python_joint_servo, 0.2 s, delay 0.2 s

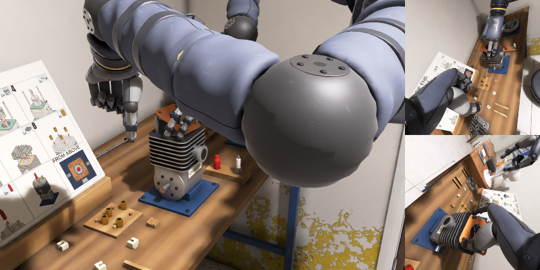R joints 101 31 -119 129 35 -49 43, 436 -22 992, 39 -14 -91, 30 95 -1, 84, tips 18 10 125, 25 95 127, 8 122 122, -10 41 57, -21 40 52. L joints 83 74 -77 117 102 -61 -18, 459 243 1095, 0 0 -100, -52 86 0, 25, tips 15 -19 125, 15 -74 126, 6 -43 74, -10 -40 66, -22 -39 60. Torso joints 755. Base. Camera 176 841 1380, 24 -88 -42, -97 -25 -1
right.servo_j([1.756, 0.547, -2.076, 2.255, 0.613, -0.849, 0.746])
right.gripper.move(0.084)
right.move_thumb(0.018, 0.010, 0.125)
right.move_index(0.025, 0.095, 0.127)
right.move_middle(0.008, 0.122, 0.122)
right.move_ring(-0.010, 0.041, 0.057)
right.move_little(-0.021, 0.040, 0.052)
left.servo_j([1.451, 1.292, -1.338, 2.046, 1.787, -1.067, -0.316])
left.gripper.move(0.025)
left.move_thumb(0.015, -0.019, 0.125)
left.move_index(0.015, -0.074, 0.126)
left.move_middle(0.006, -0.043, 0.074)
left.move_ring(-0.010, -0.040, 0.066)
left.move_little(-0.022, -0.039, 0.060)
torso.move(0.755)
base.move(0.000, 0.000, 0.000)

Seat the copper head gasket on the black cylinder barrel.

right.servo_j([1.759, 0.544, -2.072, 2.252, 0.617, -0.854, 0.750])
right.gripper.move(0.090)
right.move_thumb(0.018, 0.005, 0.124)
right.move_index(0.025, 0.097, 0.127)
right.move_middle(0.008, 0.123, 0.122)
right.move_little(-0.021, 0.040, 0.051)
left.move_thumb(0.015, -0.018, 0.125)
left.move_little(-0.021, -0.039, 0.060)
